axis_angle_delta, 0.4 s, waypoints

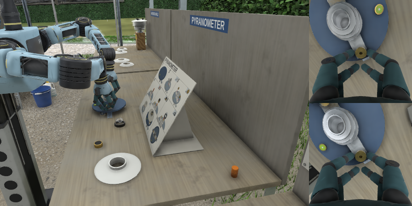R 381 -31 50, 6 11 -99, 85 -52 -1, 27, tips 19 -21 131, 19 21 131, -19 10 127, -19 -10 127. L 400 129 49, -5 -12 -99, -90 43 -1, 27, tips 19 21 131, 19 -21 131, -19 -10 127, -19 9 127. Base. Camera 436 -1040 498, 16 90 -41, 98 -19 -3

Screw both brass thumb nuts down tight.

right position: 1.8 -0.1 0.1; rotation: -0.02 -0.01 1.00 57.0; gripper: 2.7; thumb: 0.0 -0.1 0.0; index: 0.0 0.0 0.0; middle: 0.0 1.1 0.3; ring: 0.0 -1.1 0.3
left position: -2.0 -0.2 0.1; rotation: 0.02 0.01 1.00 63.2; gripper: 2.7; thumb: 0.0 -0.1 0.0; index: 0.0 0.0 0.0; middle: 0.0 -1.1 0.3; ring: 0.0 1.1 0.3
base: 0.0 0.0 0.0
